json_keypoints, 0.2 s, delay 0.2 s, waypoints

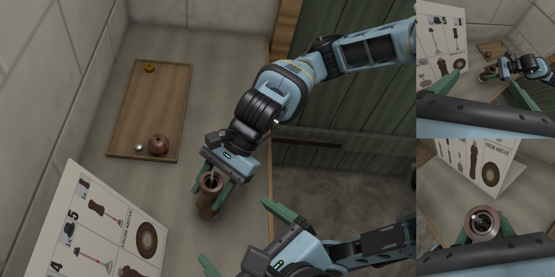R 464 -71 92, 39 54 -75, 81 -59 0, 46. L 413 81 280, 47 -68 -56, -68 -68 25, 110. Base. Camera 462 279 766, 2 -60 -80, -99 -9 5
{"right": {"points": [416.9, -135.3, 181.5, 437.0, -51.2, 92.0, 490.6, -90.0, 92.0]}, "left": {"points": [356.8, 162.7, 348.0, 368.7, 36.8, 296.7, 457.7, 125.7, 263.8]}, "base": [0.0, 0.0, 0.000]}

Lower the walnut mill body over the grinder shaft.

{"right": {"points": [416.6, -135.3, 161.3, 444.1, -56.2, 72.0, 483.6, -85.0, 72.0]}, "base": [0.5, 0.3, 0.001]}
